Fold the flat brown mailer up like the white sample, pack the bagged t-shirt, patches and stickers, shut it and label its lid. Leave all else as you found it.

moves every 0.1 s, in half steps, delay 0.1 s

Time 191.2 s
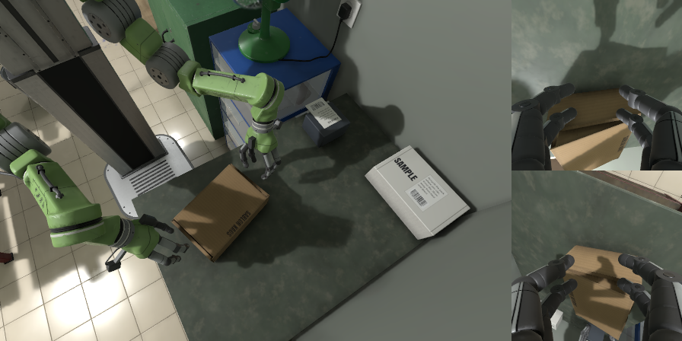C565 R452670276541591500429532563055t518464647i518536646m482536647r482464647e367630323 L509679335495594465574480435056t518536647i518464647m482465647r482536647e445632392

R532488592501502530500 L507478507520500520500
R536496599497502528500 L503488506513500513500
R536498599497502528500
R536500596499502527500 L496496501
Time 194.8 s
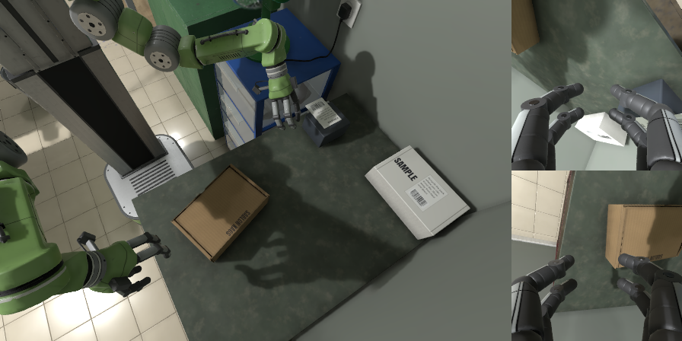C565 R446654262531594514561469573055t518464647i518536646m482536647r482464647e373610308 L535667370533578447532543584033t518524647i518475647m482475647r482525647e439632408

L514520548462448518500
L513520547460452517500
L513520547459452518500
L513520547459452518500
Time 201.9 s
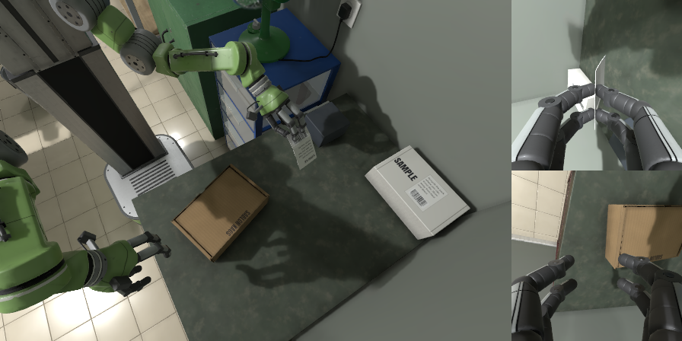C565 R446654262530594514560470574055t518464647i518536646m482536647r482464647e373610308 L534653347564554445459584536000t518503646i518492647m482492646r482504645e423634406

L442494411497492497500
L432494421497492497500
L422498430499492499500
L412500440499492499500
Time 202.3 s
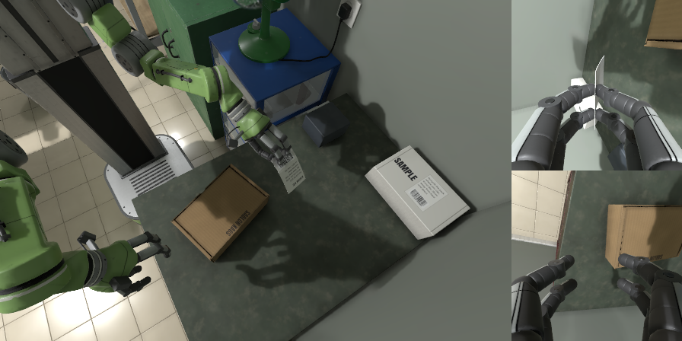C565 R446654262530594514560470574055t518464647i518536646m482536647r482464647e373610308 L521652328568553449458585532000t518503646i518492647m482492646r482504645e418634405

L407500449499494499500
L404502454499494499500
L404504457499492499500
L403504459499492499500
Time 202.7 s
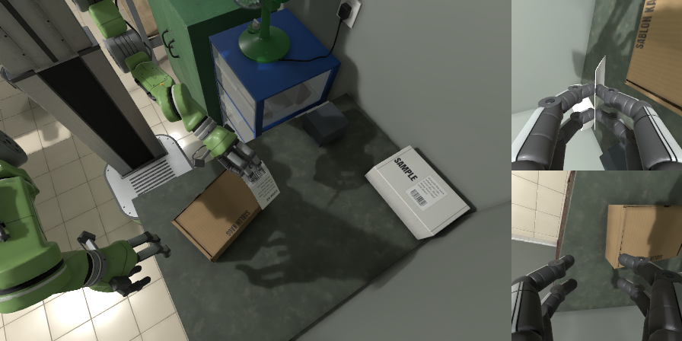C565 R445654262530594514560470574055t518464647i518536646m482536647r482464647e373610308 L501652317571552453457586529000t518503646i518492647m482492646r482504645e412634408

L403502459499492499500
L403502459497492500500
L410502463497494500500
L443500477499496499500
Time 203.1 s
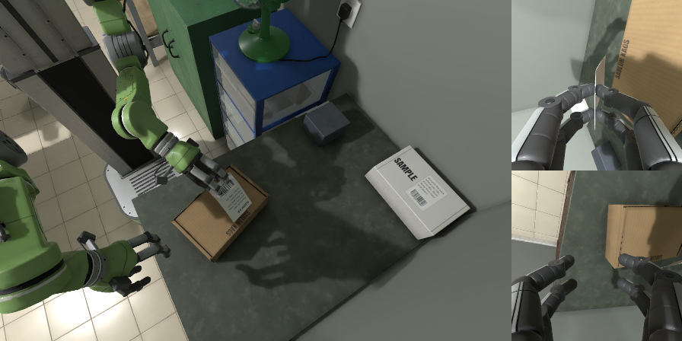C565 R445654262530594514560470574055t518464647i518536646m482536647r482464647e373610308 L480653308575550457457586525000t518503646i518492647m482492646r482504645e410635408

L480500491
hold
Li500516492m500513494r500494497
hold
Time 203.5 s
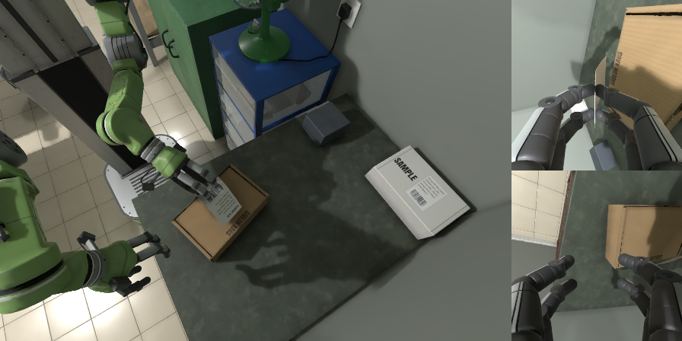C565 R445654262530594514560470574055t518464647i518536646m482536647r482464647e373610308 L476653306576550457457587524000t518503646i518492647m482492646r482504645e410635407

hold
hold
L500498503
hold
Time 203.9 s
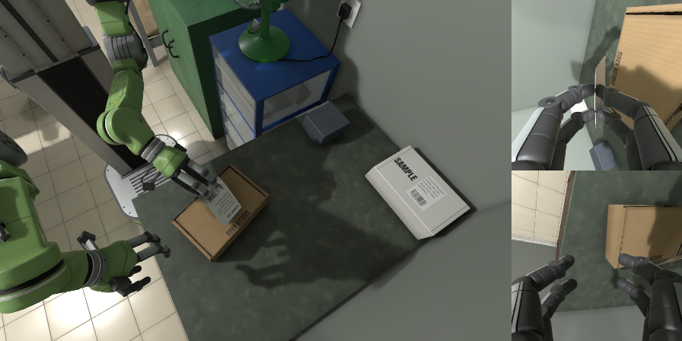C565 R445654262530594514560470574055t518464647i518536646m482536647r482464647e373610308 L476653306576550457457587525000t518503646i518492647m482493646r482505645e410635407

hold
hold
L503522497t500484491i500528483m500523487r500481490
L504542493t500473482i500541469m500536474r500467477
L499542499t500468476i500547460m500542465r500460468
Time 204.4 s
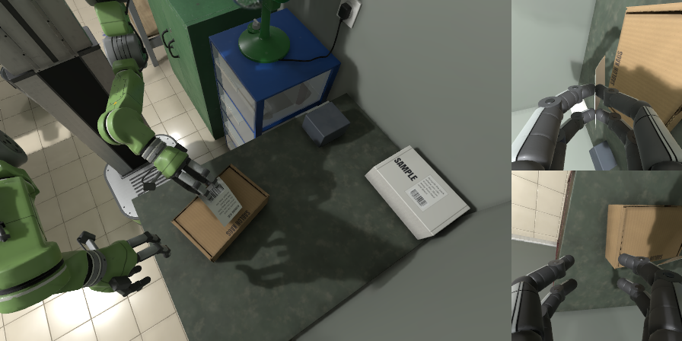C565 R445654262530594514560470574055t518464647i518536646m482536647r482464647e373610308 L476655306575550457457587525000t518503646i518492647m482493646r482505645e410635407

L490534507
L486530514i500546460r500461469
L484528516
L484530516
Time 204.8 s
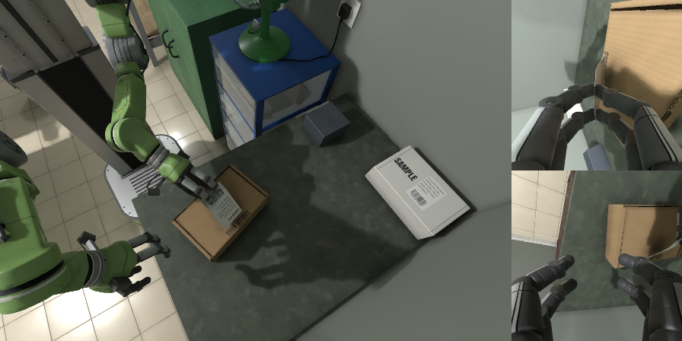C565 R446654262530594514560470574055t518464647i518536646m482536647r482464647e373610308 L475664307576550457457587525000t518502645i518493646m482494645r482504644e410637409

L486528511
L489528508
L490526507
L494516506
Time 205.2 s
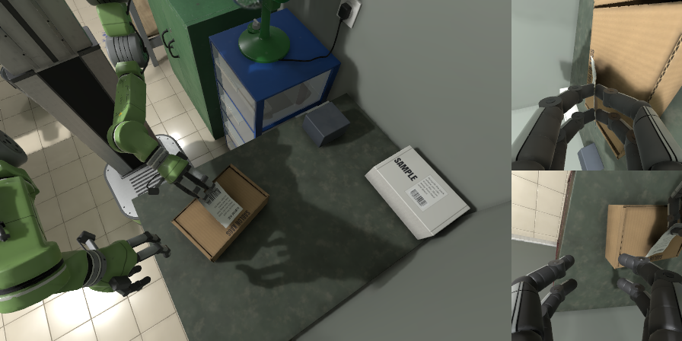C565 R445654262530594514560470574055t518464647i518536646m482536647r482464647e373610308 L472670309576550457457587524000t518502645i518493646m482494645r482504644e409638411

hold
hold
hold
Lt500499500i500513491m500506495r500499500
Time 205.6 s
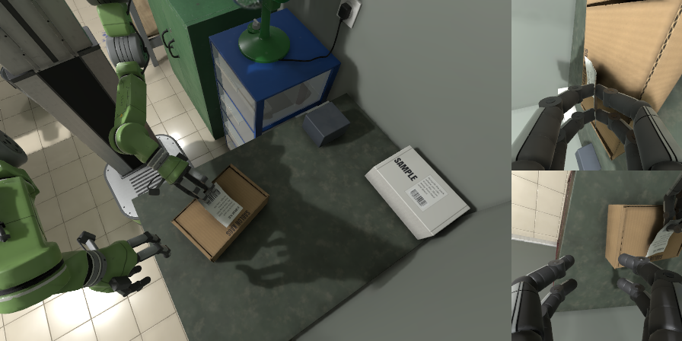C565 R445654262530594514560470574055t518464647i518536646m482536647r482464647e373610308 L472672310576550457457587525000t518502645i518493646m482494645r482504644e409638412

Lt500499500i500488501m500487502
Lt500499500i500484504m500482505r500499500
Li500480505m500480505
Li500479504m500479504
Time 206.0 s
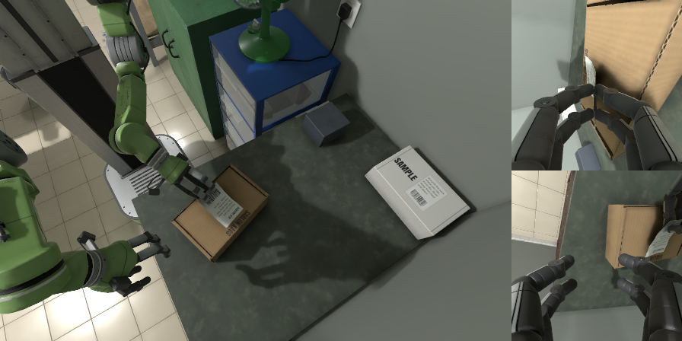C565 R445654262530594514560470574055t518464647i518536646m482536647r482464647e373610308 L472672310576550457457587525000t518502645i518486647m482486647r482503645e409638412

Li500484501m500484501
Li500487499m500486499
Li500488498m500487498
hold
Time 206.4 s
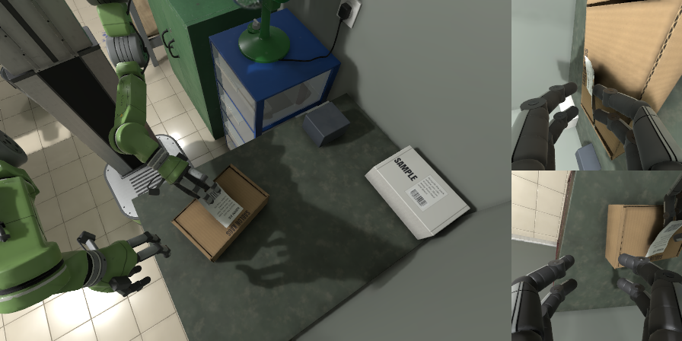C565 R445654262530594514560470574055t518464647i518536646m482536647r482464647e373610308 L472672310576550457457587525021t518502645i518465650m482465650r482503644e409638412

hold
hold
hold
L499500501510500518500
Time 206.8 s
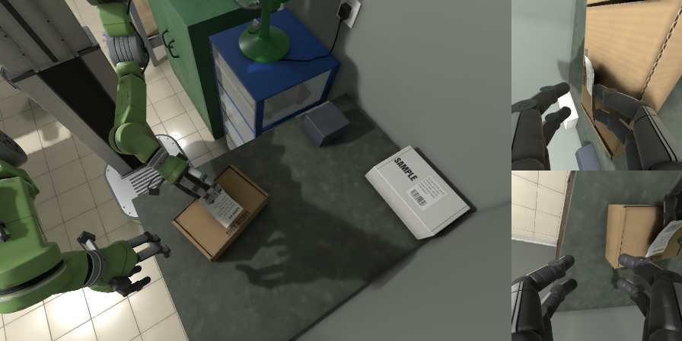C565 R445654262530594514560470574055t518464647i518536646m482536647r482464647e373610308 L472672310576550457457587525029t518502645i518457649m482456649r482503644e409638412

L500502503520500537500
L500502503523500542500
L499502501524500541500
L500502500525500543500
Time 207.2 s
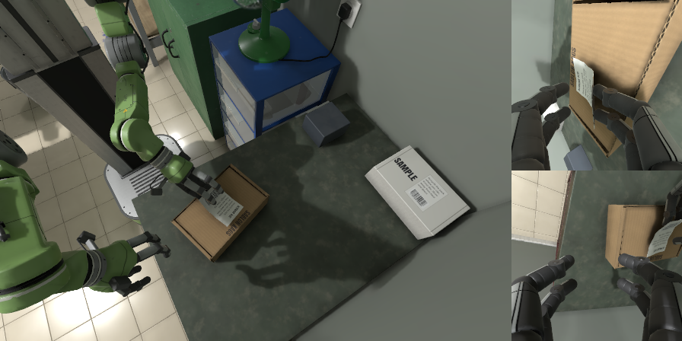C565 R445654262530594514560470574055t518464647i518536646m482536647r482464647e373610308 L472674310563569464440573534029t518502645i518456649m482456648r482503644e411635407

L500504500524500544500
L500502500524500544500
L501502501523500542500
L501502501524500541500
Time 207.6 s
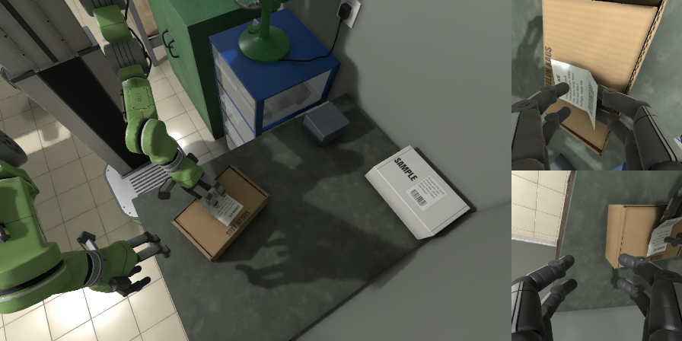C565 R445654262530594514560470574055t518464647i518536646m482536647r482464647e373610308 L471675310538590479422544544029t518502645i518456649m482456648r482503644e417630394

L501502501523500540500
L501502501520500537500
L500502500520500534500i500491498m500491498
L500502500518500533500
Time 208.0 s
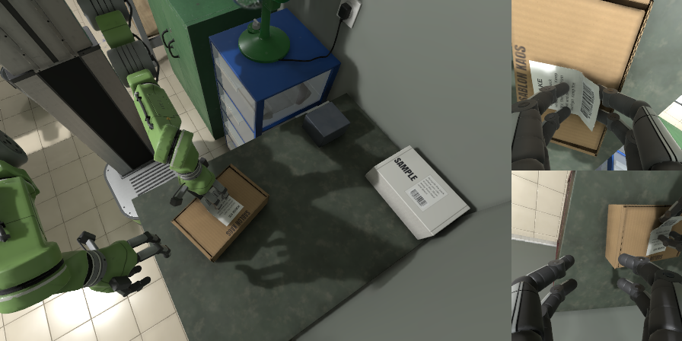C565 R445654262530594514560470574055t518464647i518536646m482536647r482464647e373610308 L471676311510599494414512549029t518502645i518456649m482456648r482503644e426622381

L501500501515498530500i500490498
L500502503510500518500i500490498
Li500485498m500498500
Li500484498m500496501
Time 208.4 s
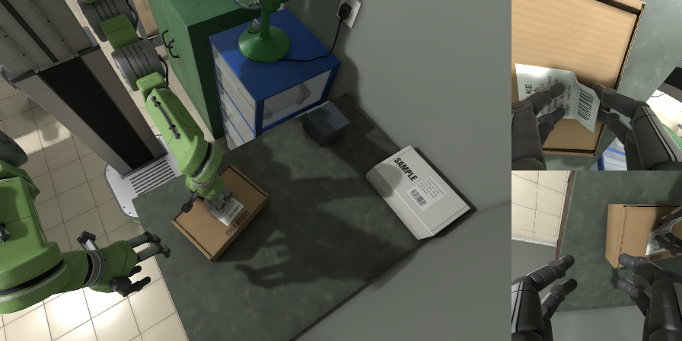C565 R445654262530594514560470574055t518464647i518536646m482536647r482464647e373610308 L471676311491599505414489549033t518500645i518451647m482448646r482503644e435614372

Lm500496501
Lt500511501i500492500m500495501r500511502
Lt500519502i500503502m500495501r500511501
Lt500526505i500509502r500517505
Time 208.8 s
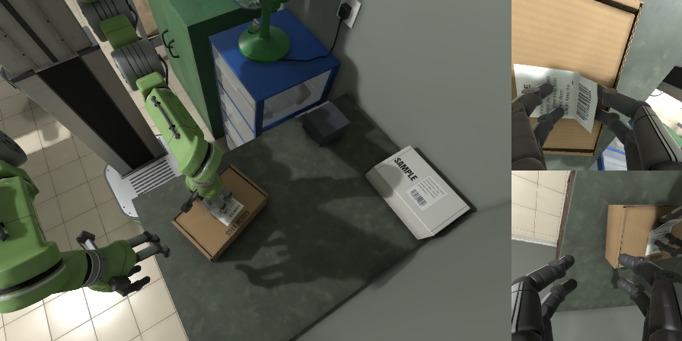C565 R445654262530594514560470574055t518464647i518536646m482536647r482464647e373610308 L471676311491599505414489549051t518503646i518436645m482447647r482505645e435614372

Lt500528504i500511502r500518504
Lt500528501i500516501m500494500r500518503
Li500517501m500493499r500516501
Li500517500m500492498r500515500
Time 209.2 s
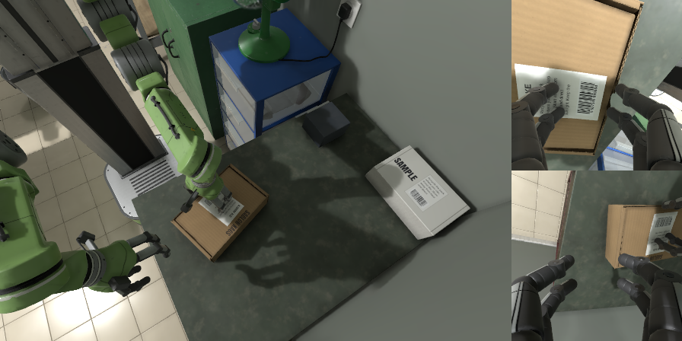C565 R445654262530594514560470574055t518464647i518536646m482536647r482464647e373610308 L471676311491599505414490549075t518536650i518445647m482447648r482525649e434614372

Li500501500m500492497r500515499
Lt500501500i500492500m500492497r500515498
Li500489500r500514498
Li500481499m500497500r500512498
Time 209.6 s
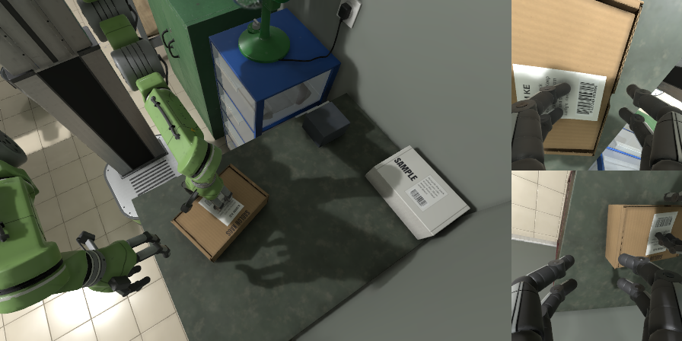C565 R445654262530594514560470574055t518464647i518536646m482536647r482464647e373610308 L471676311491599506414489549072t518546649i518458647m482444645r482542649e435614372

Li500479498m500504502
Li500479498m500506502
L500504500t501500498i500504500m500507502r500499500
L506490494t501494498i500513501m500511501r500492500
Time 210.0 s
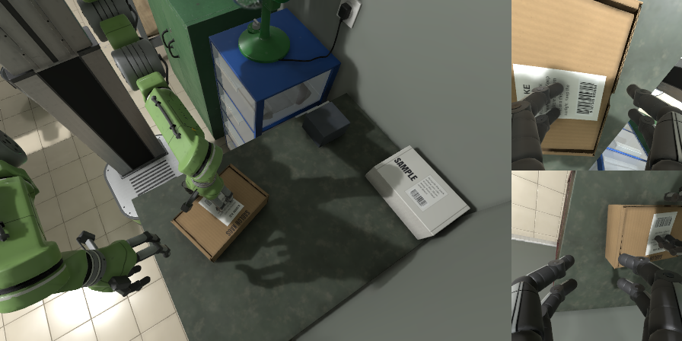C565 R445654262530594514560470574055t518464647i518536646m482536647r482464647e373610308 L471676311490599505414489550084t518547649i518446646m482442646r482553647e435614372

L513478487500502497500t500492498i500513501m500513501r500489500
L523482480494506491500i500511500m500512500r500489500
L526494475492510486500i500511500m500512500r500489500
L527506473490512484500t500499500i500512500m500511500r500489500
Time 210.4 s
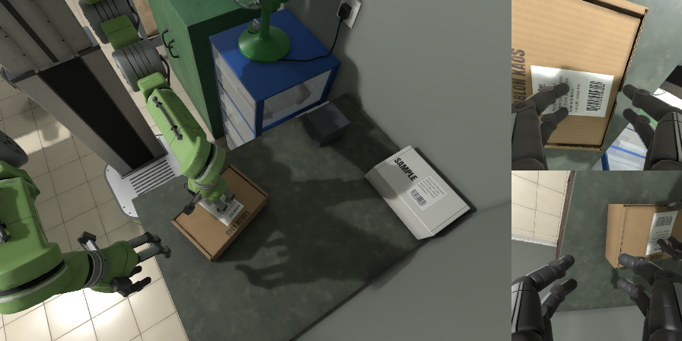C565 R446654262530594514560470574055t518464647i518536646m482536647r482464647e373610308 L474673308493600504415492551066t518540647i518458647m482454647r482544647e436612370

L526512475490512484500t500496500i500512500m500512500r500488500
L514522486493508490500t500491500i500512500m500512500r500488500
L504528496t500488500i500513500m500512500r500487500
L500520500t500488500i500506500m500513500r500488500
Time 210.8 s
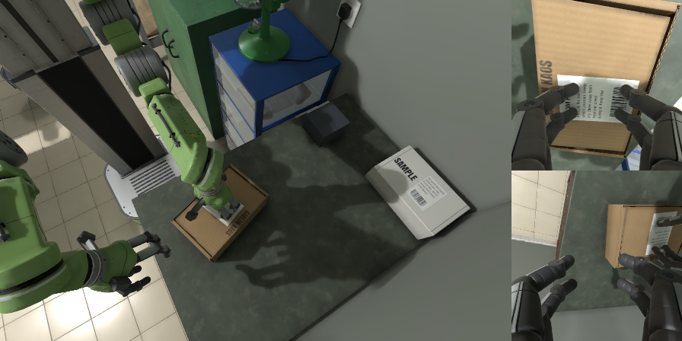C565 R445654262530594514560470574055t518464647i518536646m482536647r482464647e373610308 L480676302502600498419503558048t518535647i518471647m482468647r482531647e436615369

L497512503t500488500i500506500m500506500r500494500
L497514503t500495500m500506500r500494500
Li500503499m500502499r500498499e499514501
Lt500495498i500511497m500511497r500488497
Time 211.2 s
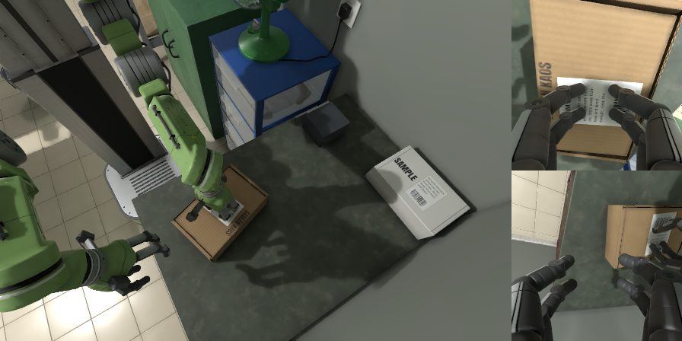C565 R445654263530594514560470574055t518464647i518536646m482536647r482464647e373610308 L480677302503600498419504558027t518521647i518478647m482478647r482525647e437616368

Lt500488496i500519493m500519493r500480494
Lt500483494i500525490m500524490r500474491
Lt500487496i500515494m500515494r500484494
Lt500508504i500486506m500486506r500511505
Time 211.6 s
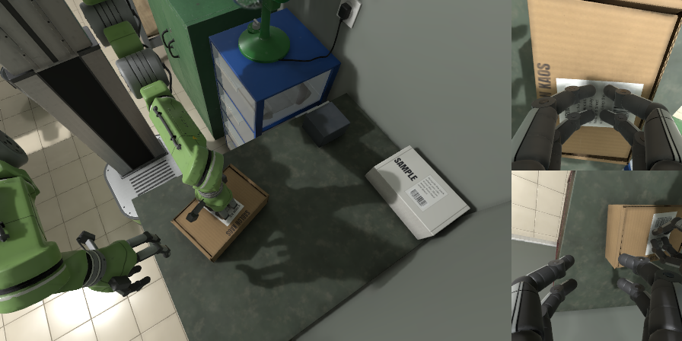C565 R445654262530594514560470574055t518464647i518536646m482536647r482464647e374611308 L480678302502600498419503558001t518512643i518495641m482494641r482508642e437617368

L499506504t500512505
Lt501514505i500485505
Lt501513505i500491503m500491503r500509503
Lt501511504i500493502m500492502r500508502
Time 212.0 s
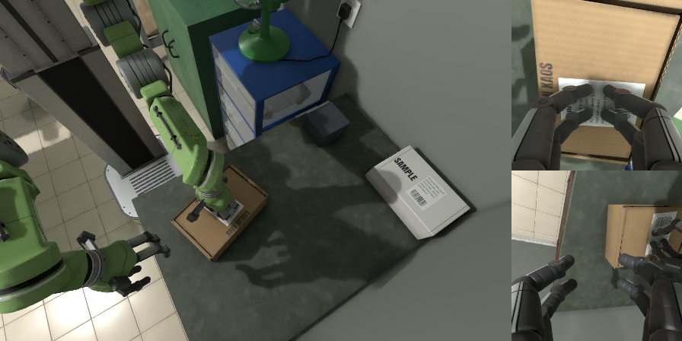C565 R445654262530594514560470574055t518464647i518536646m482536647r482464647e373611308 L480678302503600497419504558014t518516645i518486645m482486645r482514645e437617369

Li500494501m500493501r500507502
Li500495501m500494501r500506502
L494516506t500509503
hold
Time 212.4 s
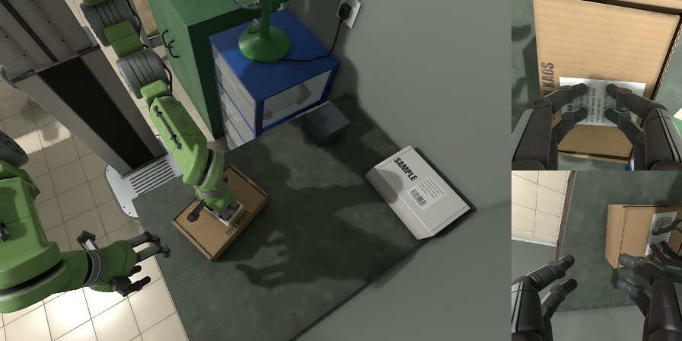C565 R445654262530594514560470574055t518464647i518536646m482536647r482464647e373611308 L481677302503600497419504558023t519519647i518480647m482480647r482519646e437617368

Lt500509502
hold
Lm500499501
Li500499500
Lm500500501
L493514507t500510501i500496500m500497500r500508501
L493492507t499517501i500492500m500490500r500515501
L496464510501502499500t499523500i500488500m500482500r500522500
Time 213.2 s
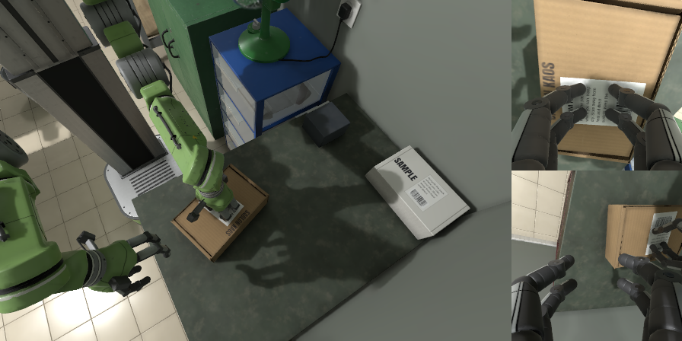C565 R445654262530594514560470574055t518464647i518536646m482536647r482464647e373611308 L480677302503600498419504558031t519524647i518477647m482478647r482522647e437617368

L506440525497510494500i500488500m500486500r500516499
L514432548497518492500t500502499m500493500r500506499
L521438569494524489500t501495499r500499499
L528444579493530487500t501493500r500497500
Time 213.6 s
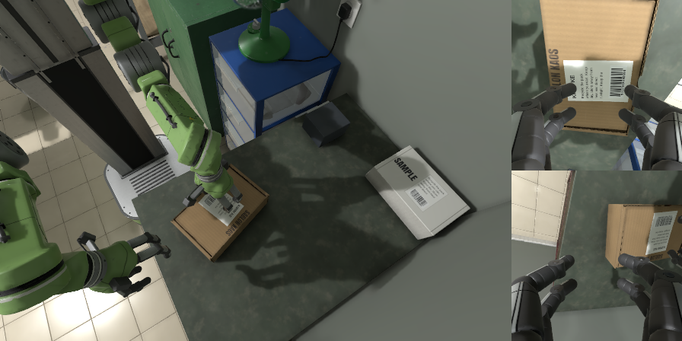C565 R446654262530594514560470574055t518464647i518536646m482536647r482464647e373611308 L483665309507600495425509565060t518541647i518465647m482464647r482539647e435615373

L529450584494532486500t500496500
L531450585496532484500t500498500
L529450584496534484500r500499500
Re501496499 L529452578494532486500e489516542
